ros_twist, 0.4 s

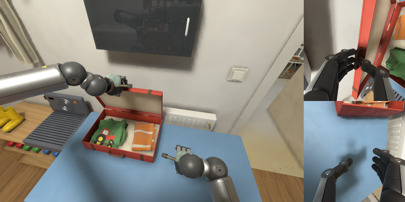R 464 -51 111, 47 6 -88, 88 -7 46, 49, tips 0 -13 145, 23 54 147, 0 54 147, -23 54 147. L 673 294 372, 83 1 -55, -55 0 -83, 4, tips 0 16 144, 23 -5 146, 0 -6 146, -23 -6 146. Base. Head 12 41. Camera 136 20 773, 74 16 -66, 21 -98 0

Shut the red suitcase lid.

right_twist: {linear: {x: 0.000, y: 0.000, z: 0.000}, angular: {x: 0.00, y: 0.00, z: 0.00}}
right_gripper: {position: 0.050}
right_thumb: {thumb_x: 0.000, thumb_y: 0.000, thumb_z: 0.000}
right_index: {index_x: 0.000, index_y: 0.000, index_z: 0.000}
right_middle: {middle_x: 0.000, middle_y: 0.000, middle_z: 0.000}
right_ring: {ring_x: 0.000, ring_y: 0.000, ring_z: 0.000}
left_twist: {linear: {x: -0.067, y: -0.001, z: -0.022}, angular: {x: 0.01, y: -0.07, z: -0.02}}
left_gripper: {position: 0.000}
left_thumb: {thumb_x: 0.000, thumb_y: 0.000, thumb_z: 0.000}
left_index: {index_x: 0.000, index_y: 0.000, index_z: 0.000}
left_middle: {middle_x: 0.000, middle_y: 0.000, middle_z: 0.000}
left_ring: {ring_x: 0.000, ring_y: 0.000, ring_z: 0.000}
cmd_vel: {linear: {x: 0.000, y: 0.000}, angular: {z: 0.000}}
head: {pan: 0.00, tilt: 0.00}
